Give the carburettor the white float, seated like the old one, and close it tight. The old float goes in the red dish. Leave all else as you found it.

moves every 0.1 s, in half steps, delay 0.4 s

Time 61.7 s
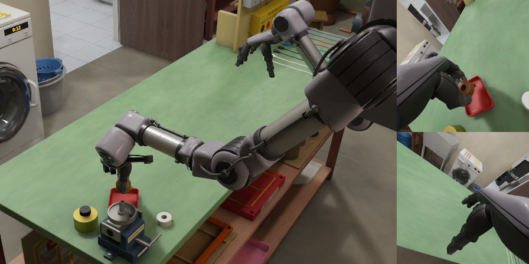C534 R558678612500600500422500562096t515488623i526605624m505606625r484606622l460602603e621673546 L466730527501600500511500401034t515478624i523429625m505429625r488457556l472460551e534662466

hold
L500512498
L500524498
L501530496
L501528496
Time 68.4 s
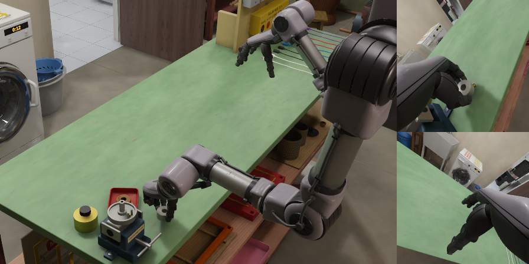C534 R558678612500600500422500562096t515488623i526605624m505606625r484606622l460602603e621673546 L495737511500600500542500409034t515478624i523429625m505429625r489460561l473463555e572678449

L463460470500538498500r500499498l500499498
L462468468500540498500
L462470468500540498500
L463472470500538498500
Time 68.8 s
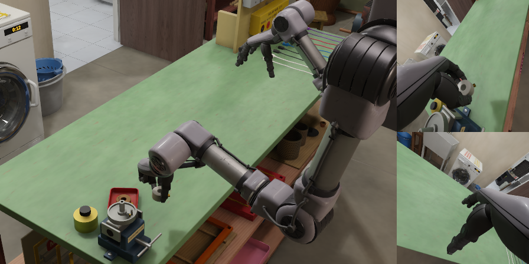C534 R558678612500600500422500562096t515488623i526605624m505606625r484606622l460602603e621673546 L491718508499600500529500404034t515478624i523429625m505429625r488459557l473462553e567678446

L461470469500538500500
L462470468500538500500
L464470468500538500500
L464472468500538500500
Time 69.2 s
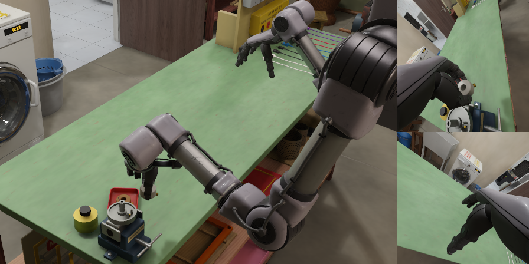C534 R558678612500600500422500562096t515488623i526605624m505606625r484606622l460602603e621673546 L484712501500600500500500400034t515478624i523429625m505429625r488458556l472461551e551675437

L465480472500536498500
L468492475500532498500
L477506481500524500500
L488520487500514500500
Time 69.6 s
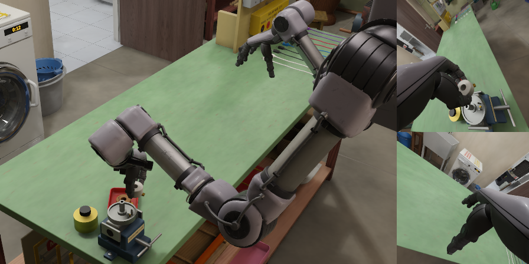C534 R558678612500600500422500562096t515488623i526605624m505606625r484606622l460602603e621673546 L476705494500600500472500404034t515478624i523429625m505429625r488458556l472461551e536669432

L497522495
hold
hold
hold
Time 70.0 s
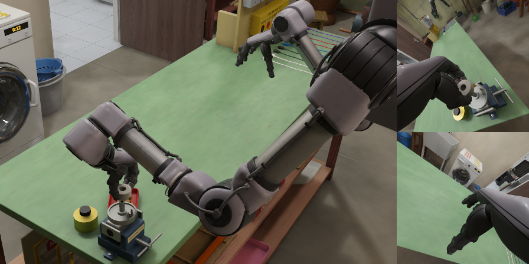C534 R558678612500600500422500562096t515488623i526605624m505606625r484606622l460602603e621673546 L470704489500600500453500412034t515478624i523429625m505429625r488458556l472461551e527663433

hold
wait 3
L500502500500502500500
L500504498500506500500
L500504498500508500500
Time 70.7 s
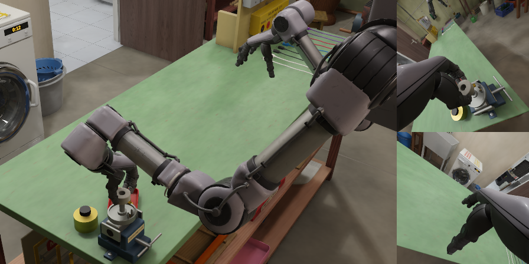C534 R558678612500600500422500562096t515488623i526605624m505606625r484606622l460602603e621673546 L470707489500600500452500412034t515478624i523429625m505429625r488458556l472461551e527663434

L500508500
L500510500
L500512500
L500512500
L500512500
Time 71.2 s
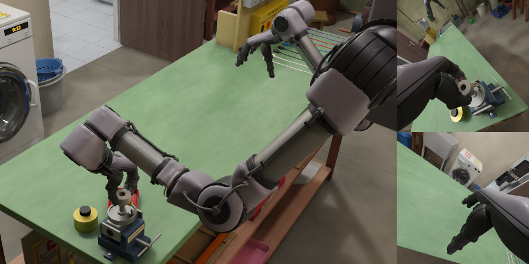C534 R558678612500600500422500562096t515488623i526605624m505606625r484606622l460602603e621673546 L470707489500600500448500414034t515478624i523429625m505429625r488458556l472461551e526663435

L500510500
L500510500
L500512500
L500512500
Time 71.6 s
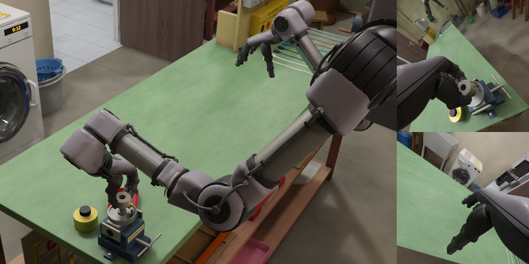C534 R558678612500600500422500562096t515488623i526605624m505606625r484606622l460602603e621673546 L470710489500600500448500414034t515478624i523429625m505429625r488458556l472461551e526663435

L500510500
L500510500
L500512500
L500512500
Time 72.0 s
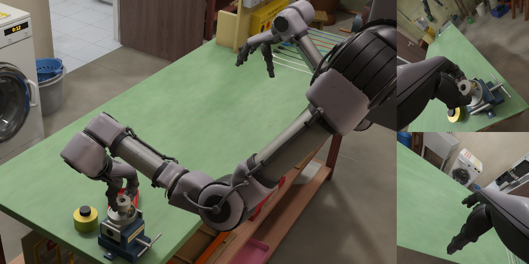C534 R558678612500600500422500562096t515488623i526605624m505606625r484606622l460602603e621673546 L470712489500600500448500414034t515478624i523429625m505429625r488458556l472461551e527663436

L500508500
hold
L500500500
hold
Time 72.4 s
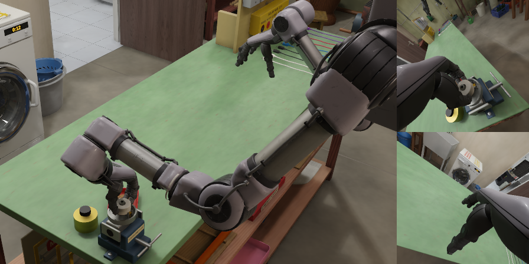C534 R558678612500600500422500562096t515488623i526605624m505606625r484606622l460602603e621673546 L470715489500600500448500414034t515478624i523429625m505429625r488458556l472461551e527664437

hold
hold
hold
hold
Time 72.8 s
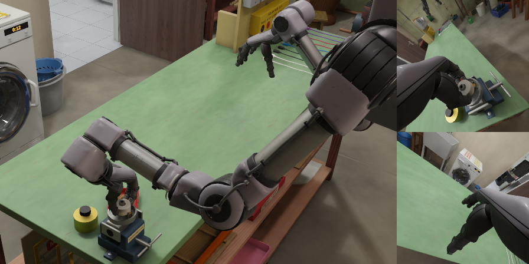C534 R558678612500600500422500562096t515488623i526605624m505606625r484606622l460602603e621672546 L470715489500600500448500414034t515478624i523429625m505429625r488458556l472461551e527664437

Lt500493499i500504499m500504499r500499500l500499500
Lt500499500i500501500m500501500r500499500l500499500
Lt500501500i500499500m500499500r500501500l500501500
Lr500501500l500501500
Lt501500500i500499500m500499500
Lt500501500i500499500m500499500
Lt500504500i500496500m500496500
Lt500508500i501492500m500492500r500501504l500501503
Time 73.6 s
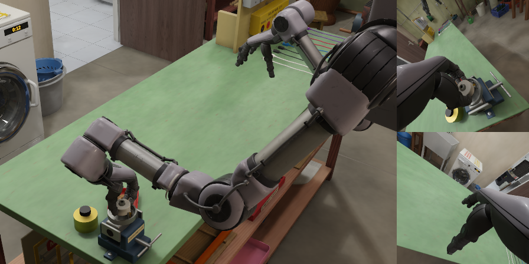C534 R558678612500600500422500562096t515488623i526605624m505606625r484606622l460602603e621673546 L470715489500600500448500414037t515480624i523428625m505428625r488458556l472461551e527664437

Lt500510500i501490500m500490500r500501505l500501505
Lt500511500i501489500m500489500r500501505
Lt500508500i501491500m500491500r500501506l500501505
Lr500501505l500500504
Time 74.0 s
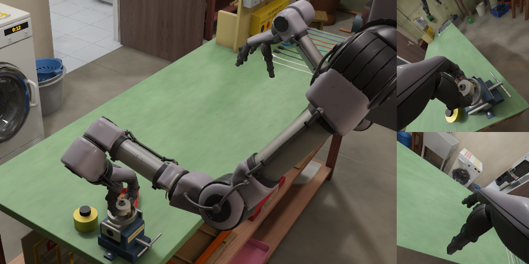C534 R558678612500600500422500562096t515488623i526605624m505606625r484606622l460602603e621673546 L470715489500600500448500414042t515482624i523425625m505425625r488458556l473461551e527664437

Lr500500504l500500503
hold
hold
hold
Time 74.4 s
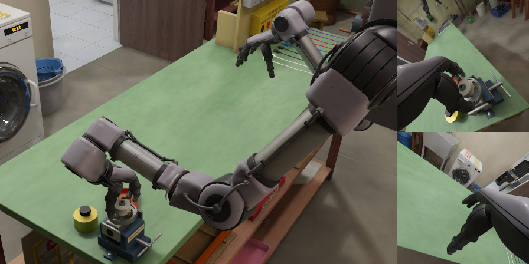C534 R558678612500600500422500562096t515488623i526605624m505606625r484606622l460602603e621673546 L470715489500600500448500414067t515494624i524412626m505412625r489460563l473463557e527664437

L500494500500498500500
L498482502500494500500
L493476505500488500500
L486480509500478500500
L481486512500470500500
L479494514500466500500
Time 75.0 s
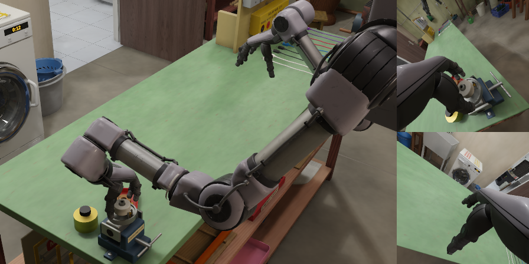C534 R558678612500600500422500562096t515488623i526605624m505606625r484606622l460602603e621673546 L470715489500600500449500414069t515495624i524411625m505411625r489460566l473462559e527664437

L476500516500464500500
L476504516500462500500
L476508516500462502500
L478508516500462502500
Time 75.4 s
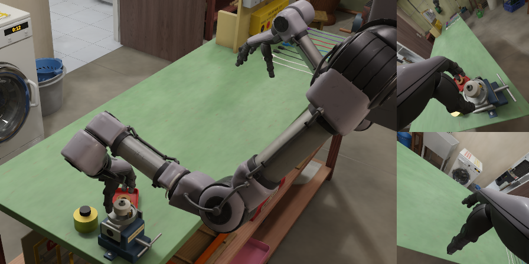C534 R558678612500600500422500562096t515488623i526605624m505606625r484606622l460602603e621673546 L467711491500600500462500407069t515495624i524411625m505411625r489460566l473462559e527664435

L478508516500462500500
L476508516500462500500
L476510516500462502500
L478508516500464502500
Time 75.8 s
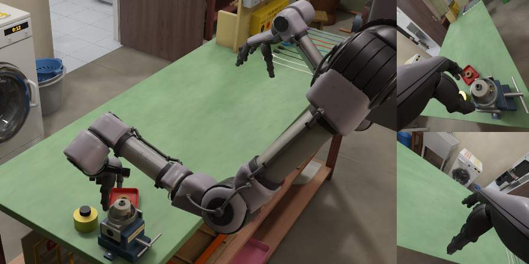C534 R558678612500600500422500562096t515488623i526605624m505606625r484606622l460602603e621673546 L462711494500600500489500401069t515495624i524411625m505411625r489460566l473462559e529665436

L479510514500462502500
L476508516502462502500
L476508516500462500500
L476508516500462500500
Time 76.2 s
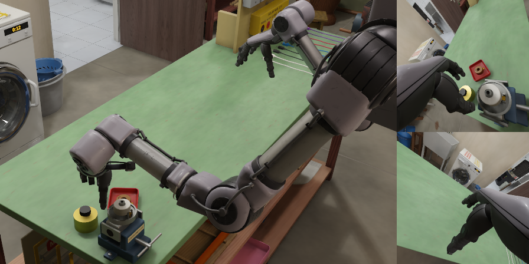C534 R558678612500600500422500562096t515488623i526605624m505606625r484606622l460602603e621673546 L457713497501600500517500402069t515495624i524411625m505411625r489460566l473462559e531666438

L476508516500462502500
L478510516500462502500
L479512514500462502500
L481516512500464502500
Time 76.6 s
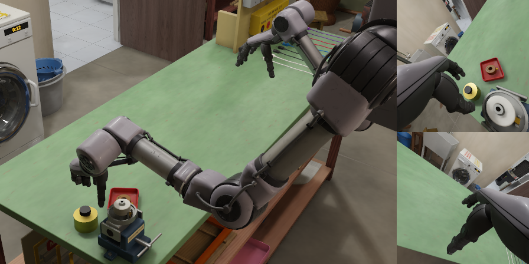C534 R558678612500600500422500562096t515488623i526605624m505606625r484606622l460602603e621673546 L452715500501600500544500410069t515495624i524411625m505411625r489460566l473462559e533667443

L483520513500462500500
L485524511500462500500
L486528509500464502500
L491536506498464502500
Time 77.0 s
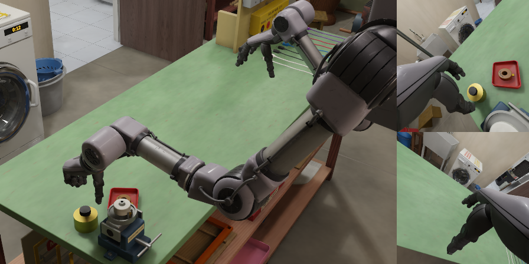C534 R558678612500600500422500562096t515488623i526605624m505606625r484606622l460602603e621673546 L447717503500600500567500426069t515495624i524411625m505411625r489460566l473462559e535667450

L495536505498468500500
L498530502500476500500
L500520500500486502500
L500510500
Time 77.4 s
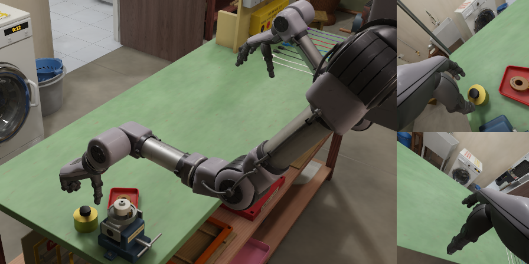C534 R558678612500600500422500562096t515488623i526605624m505606625r484606622l460602603e621673546 L443722505500600500585500447069t515495624i524411625m505411625r489460566l473462559e536667456

hold
hold
hold
hold
